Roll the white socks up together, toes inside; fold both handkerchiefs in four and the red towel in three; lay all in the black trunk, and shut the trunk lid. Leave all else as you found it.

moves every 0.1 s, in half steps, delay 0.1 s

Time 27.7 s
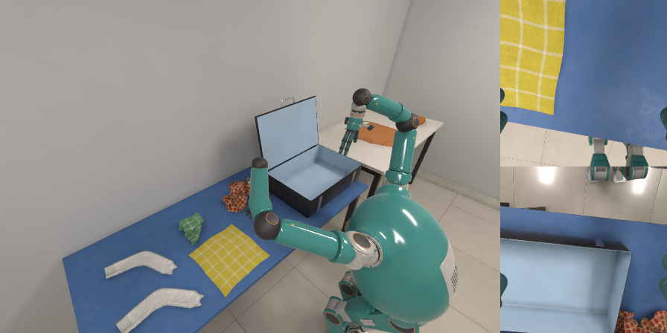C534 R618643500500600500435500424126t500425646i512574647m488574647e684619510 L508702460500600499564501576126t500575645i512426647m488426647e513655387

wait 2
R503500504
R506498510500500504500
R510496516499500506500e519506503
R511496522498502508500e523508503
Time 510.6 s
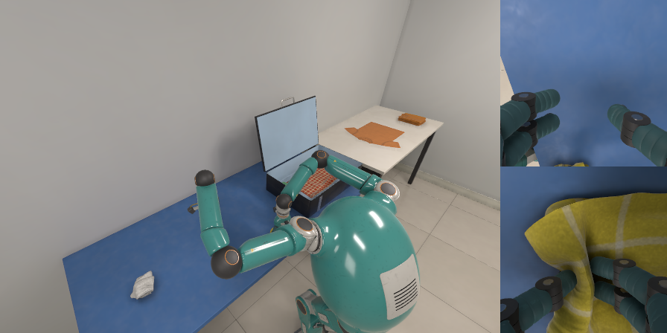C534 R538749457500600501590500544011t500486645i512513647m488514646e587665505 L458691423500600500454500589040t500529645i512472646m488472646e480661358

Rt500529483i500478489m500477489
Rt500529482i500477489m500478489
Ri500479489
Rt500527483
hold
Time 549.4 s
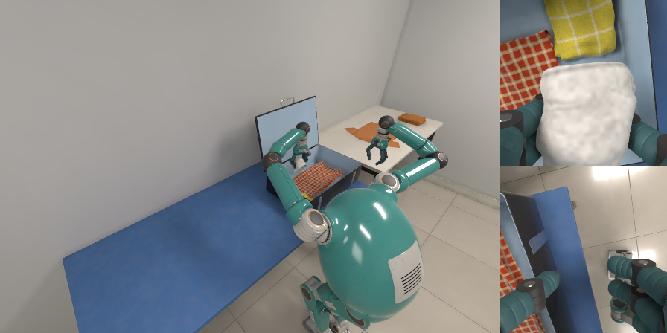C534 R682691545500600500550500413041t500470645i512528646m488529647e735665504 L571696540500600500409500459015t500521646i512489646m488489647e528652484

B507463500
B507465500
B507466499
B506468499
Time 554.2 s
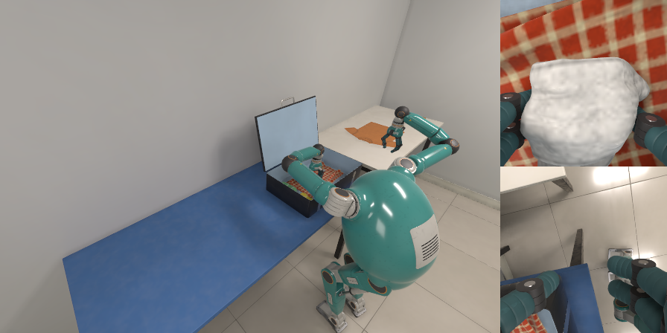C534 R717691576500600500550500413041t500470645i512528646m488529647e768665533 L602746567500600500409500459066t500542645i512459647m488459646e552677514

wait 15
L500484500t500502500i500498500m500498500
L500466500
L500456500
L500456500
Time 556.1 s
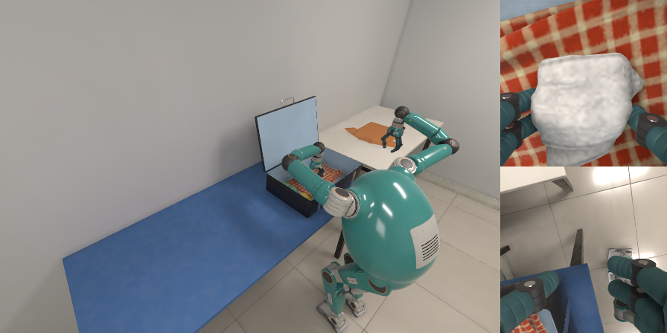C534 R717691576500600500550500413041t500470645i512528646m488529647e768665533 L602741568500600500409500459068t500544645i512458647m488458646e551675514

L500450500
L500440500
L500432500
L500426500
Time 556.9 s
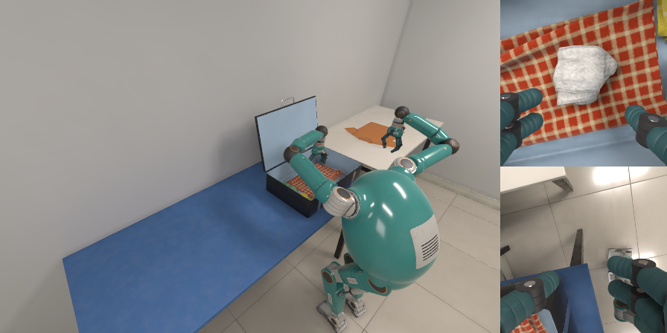C534 R717691576500600500550500413041t500470645i512528646m488529647e768665533 L602714568500600500409500459069t500544645i512458647m488457646e553662512

hold
hold
L500454500504516518500t500491500i500508500m500509500
L502406501508532536500t500488500i500512500m500512500e548424498
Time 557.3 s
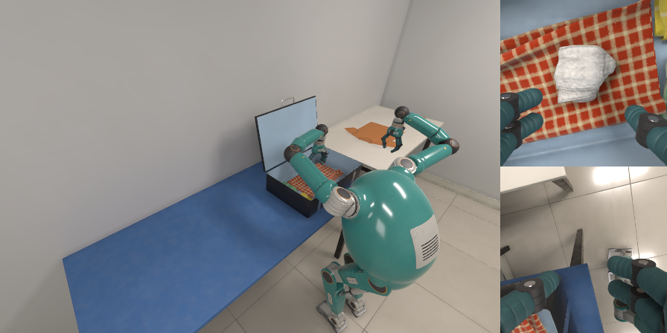C534 R717691576500600500550500413041t500470645i512528646m488529647e768665533 L602710568495600501407496463066t500542646i512459647m488459647e555658512

L504384502510536541500t500488500i500512500m500512500e562400489
L497390505510536541500t500488500i500512500m500512500e560408484
L488394514510536541500t500497500i500503500m500502500
L479398523508534540500t500486496i500511497m500511497
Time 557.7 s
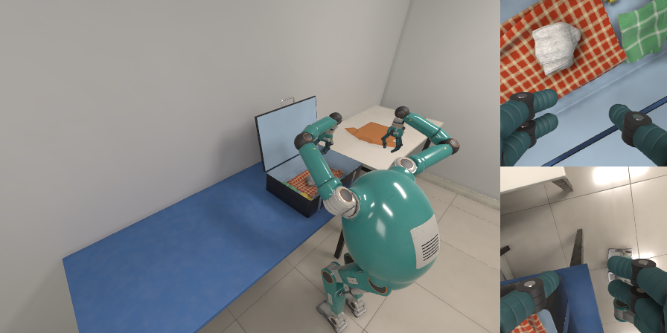C534 R717691576500600500550500413041t500470645i512528646m488529647e768665533 L601685570467594514406469488038t500528646i512472647m488472647e567639509

L469404533509532539500t500495500i500505500m500505500
L463408541510532537500
L458410546508532536500t500496500i500503500m500503500
L457410548508532536500t500482493i500514496m500513496
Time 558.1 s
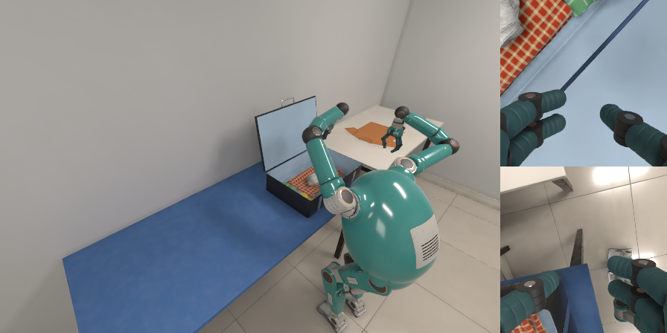C534 R717691576500600500550500413041t500470645i512528646m488529647e768665533 L594667577450582527415447504028t500523645i512477646m488477646e573633507

L457412548510534537500t500501500i500500501m500500501
L455412547509534539500t500507502i500496501
L455410547509532539500m500494502
L455410547510532537500
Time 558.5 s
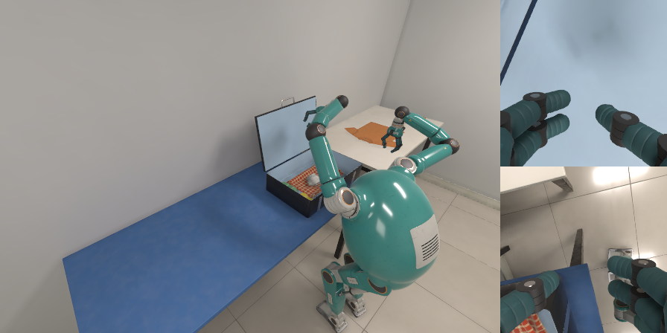C534 R717691576500600500550500413041t500470645i512528646m488529647e768665533 L584648588439565545436426519024t500521645i512480646m488480647e576627503

L455412547510532537500
L455412547510532537500e480498490
L455412547508532536500e475512500
L456418545507530533500e474512498
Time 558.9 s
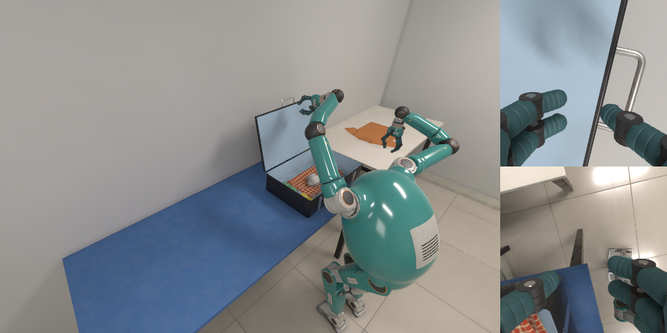C534 R717691576500600500550500413041t500470645i512528646m488529647e768665533 L574628598437544564463411526028t500523645i512478646m488478647e574625501

L473448526507520522500
L491482509
hold
hold
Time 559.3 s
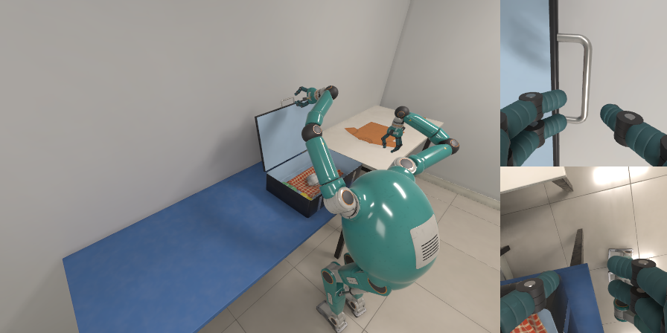C534 R717691576500600500550500413041t500470645i512528646m488529647e768665533 L569618603440534572478406526028t500523645i512478646m488478647e571626500

hold
hold
L485508519t500499500i500501500m500501500
L469516538t500494499i500504499m500505499
L462522548t500498500i500501500m500502500
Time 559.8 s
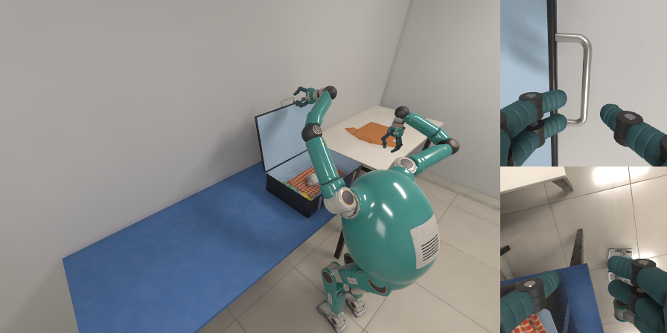C534 R717691576500600500550500413041t500470645i512528646m488529647e768665533 L567620606440534572478406526027t500522645i512478646m488479647e571627501

L465518545t500501500m500499500
L479510527
hold
hold
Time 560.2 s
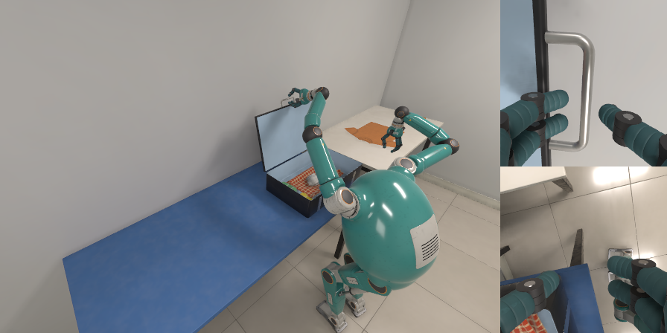C534 R717691576500600500550500413041t500470645i512528646m488529647e768665533 L561623613440535572478406526026t500522645i512479646m488479646e573632506

hold
L489504512t500497500i500503500m500504500
L481510524t500497499i500502499m500503499
L478512529t500486495i500510497m500511497
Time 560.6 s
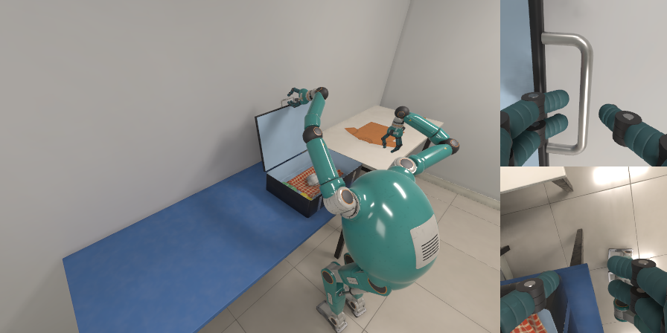C534 R717691576500600500550500413041t500470645i512528646m488529647e768665533 L560623615440534572478406526023t500521645i512480646m488480646e574632507

L480510526t500496501i500504501m500504501
L487508516t500499502m500502501
L494504508t500506503i500501502m500502502
L496504507t500499500i500501500m500501500
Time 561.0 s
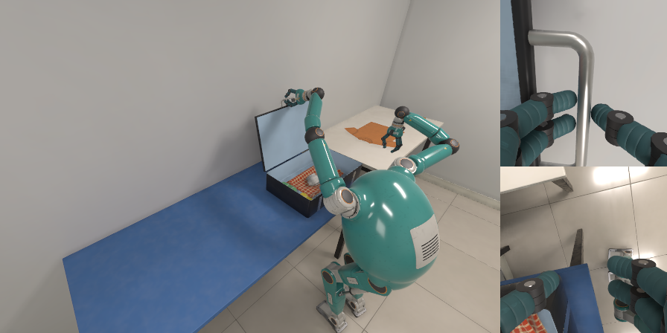C534 R717691576500600500550500413041t500470645i512528646m488529647e768665533 L556625619440534572478406526012t500516645i512487646m488487646e577636510

L496504507t500487495i500508497m500509497
L497504505t500476489i500515493m500516493
Lt500476487i500517492m500518491
L500500500t500486492i500510495m500510495
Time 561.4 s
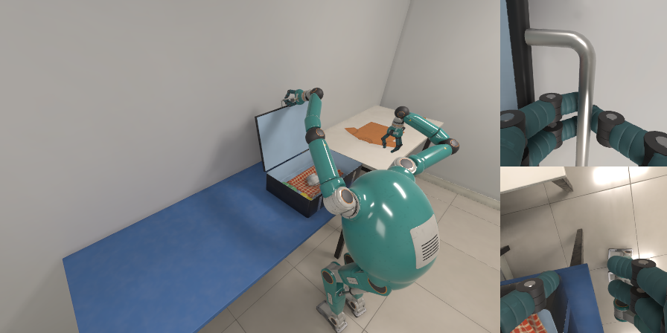C534 R717691576500600500550500413041t500470645i512528646m488529647e768665533 L555625620440534572478406526000t500504641i512496642m488497643e578636511

Lt500510505i500492504m500491504
L504500497
L515498483498500499500
L527492466496500498500i500496502
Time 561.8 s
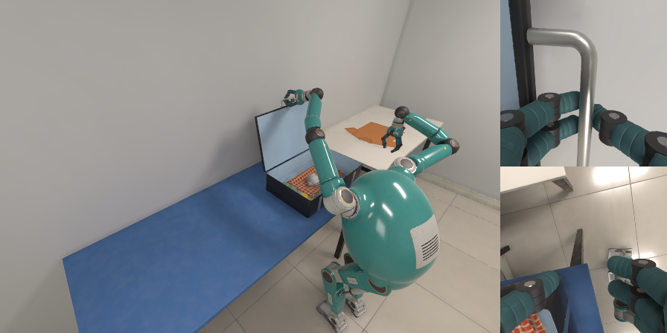C534 R717691576500600500550500413041t500470645i512528646m488529647e768665533 L556626620440535572478406526003t500511645i512491645m488491646e578636511

L533490459495500497500
L535490455494500495500t500498500
L537492456494500495500
L537494454494500495500t500496499
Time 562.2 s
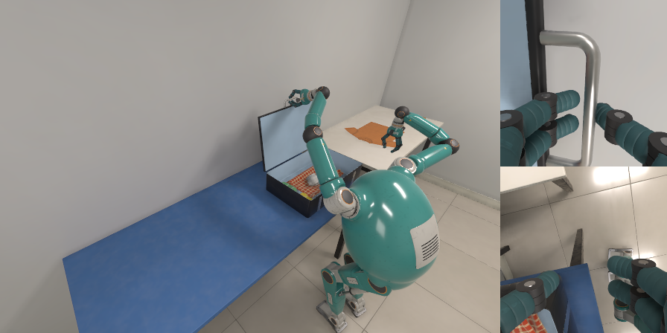C534 R717691576500600500550500413041t500470645i512528646m488529647e768665533 L563624611441539571475408530009t500515646i512489647m488489646e574632506

L542498450492500494500
L547500444492500494500t500495498
L550502438492500494500t500495498
L552506435490500493500
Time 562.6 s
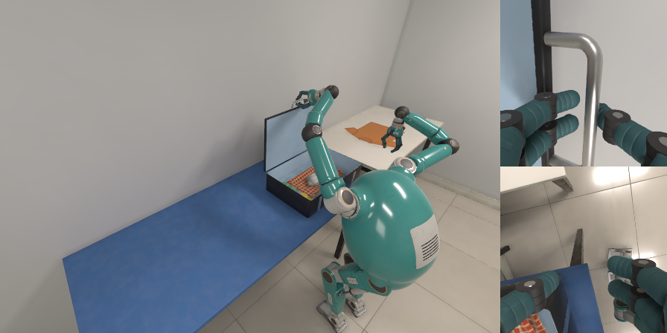C534 R717691576500600500550500413041t500470645i512528646m488529647e768665533 L573623600443544569472410534007t500513646i512489647m488489646e571627501

L556510432490500493500t500497499
L559514429490498493500
L561520426489498492500t500501500
L561526426489500492500t500502501e501482480
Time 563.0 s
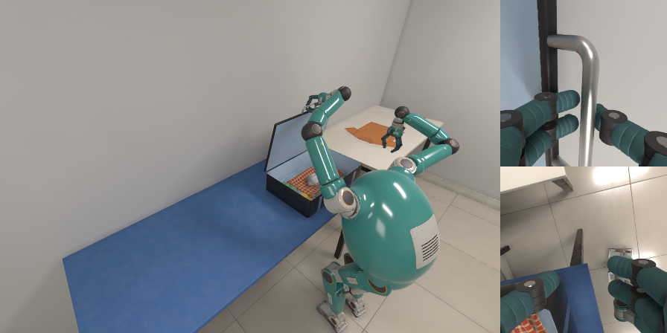C534 R717691576500600500550500413041t500470645i512528646m488529647e768665533 L587626582446553565466415541004t500510645i512489647m488489646e569622495

L560532428489500490500e500484482
L558536427488500489500t500497501i500501500
L558538429486500488500t500495500i500501500
L558542431484500487500t500495500
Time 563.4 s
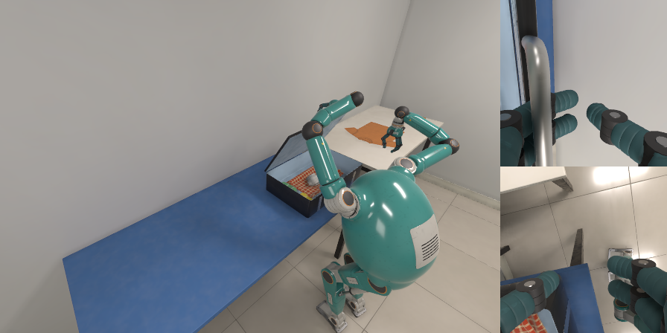C534 R717691576500600500550500413041t500470645i512528646m488529647e768665533 L598633569449560562461420546006t500510646i512487647m488487647e569620493

L557548435481500485500t500497498i500505498m500503499
L553554437479500484500t500488494i500513495m500511496
L549560440480500483500t500479486i500521490m500520491
L547562441480498483500t500475482i500524487m500523488
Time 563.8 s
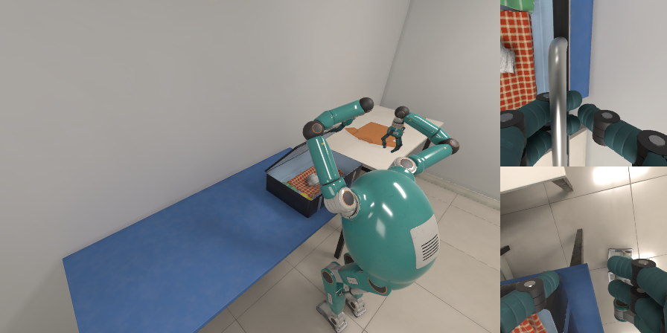C534 R717691576500600500550500413041t500470645i512528646m488529647e768665533 L610645554456573553454431556000t500501642i512493645m488492645e570620494

L546568443479498484500t500481487i500519490m500518491
L546570447479500484500t500488493i500514494m500513494e502512514
L542572450478500482500t500495497i500508497m500507497
L539576451478500482500t500500499i500503499m500503499
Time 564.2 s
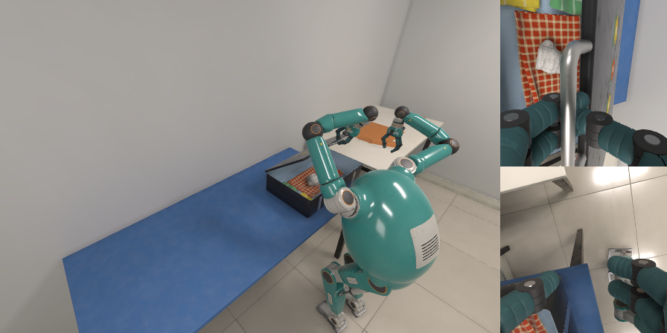C534 R717691576500600500550500413041t500470645i512528646m488529647e768665533 L621662541467585540445448566000t500497640i512496644m488496644e570624498

L537580456480500483500t500498499i500505498m500505498
L535582459480500483500t500486491i500515492m500514493
L530584464481500484500t500479485i500520488m500520489
L527588466482500486500i500520488
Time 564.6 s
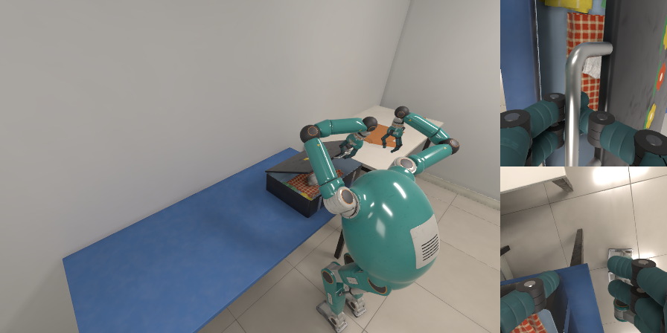C534 R717691576500600500550500413041t500470645i512528646m488529647e768665533 L628679533476593529440463571000t500498640i512497644m488496644e569629502

L526588468484500487500t500480486
L524588472486500488500
L519580476488502489500
L516572481489502490500
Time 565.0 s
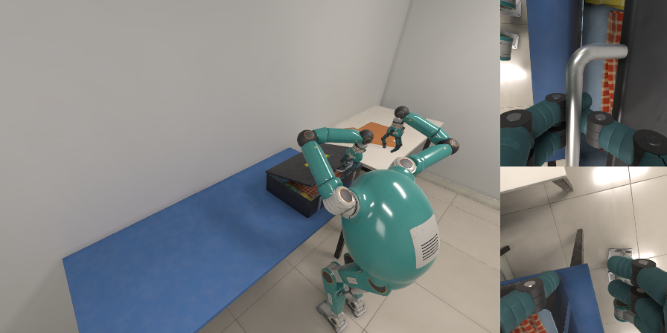C534 R717691576500600500550500413041t500470645i512528646m488529647e768665533 L633698527484597519438476574000t500498640i512498643m488498644e568638509

L513562484490502493500
L512554486490500493500
L510546489494500495500
L506538492497502496500m500517490
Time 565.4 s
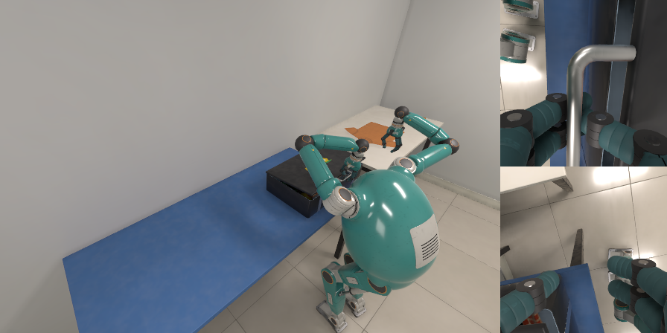C534 R717691576500600500550500413041t500470645i512528646m488529647e768665533 L635712525490599511436485576000t500498640i512499643m488498643e567647513

L505532496
L505530496
L505530496
L504526497
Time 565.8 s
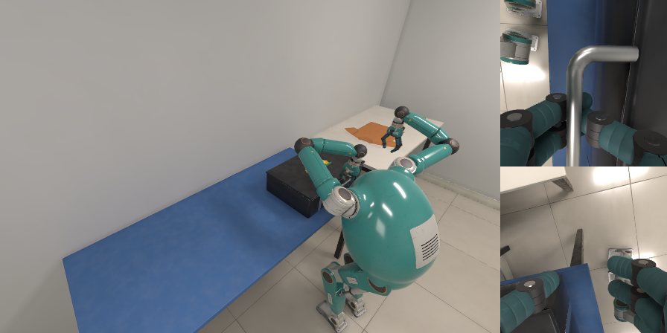C534 R717691576500600500550500413041t500470645i512528646m488529647e768665533 L635721524491599511437486576000t500498640i512499643m488499643e567653516

L504514497500500500500
Lt500479486i500518490
hold
hold
L500500500t500479485i500519489m500518490
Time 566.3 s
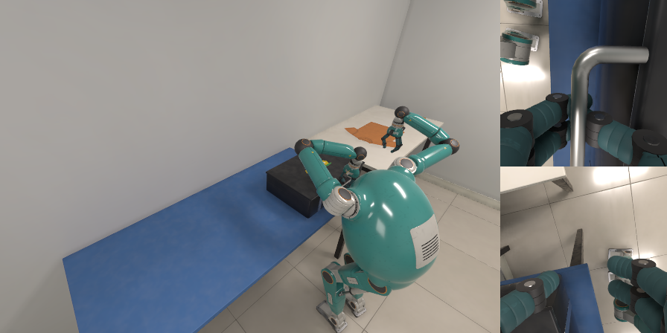C534 R717691576500600500550500413041t500470645i512528646m488529647e768665533 L636723524491599510436487576000t500497640i512499644m488498643e567654516

hold
L501500498t500487491i500512493m500512493
L504498497t500504500i500498499m500498499
L505496496t500519504i500486503m500487503
L505496496t500521505i500486503m500486503
L505496496t500520505
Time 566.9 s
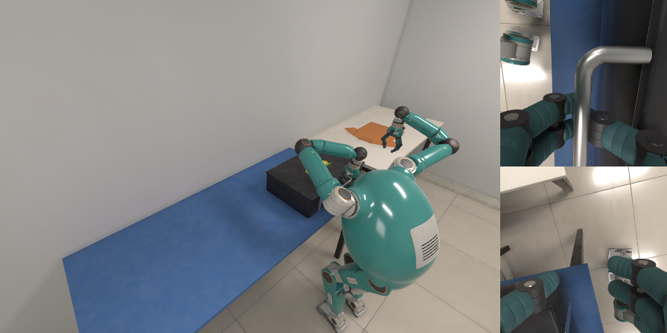C534 R717691576500600500550500413041t500470645i512528646m488529647e768665533 L636722523491599510436487576000t500501640i512495644m488495644e568654517

L505496496t500508502
L501482498t500505501i500497500m500497500
L500464500t500502501
L499452502498500499500t500499500e496472487
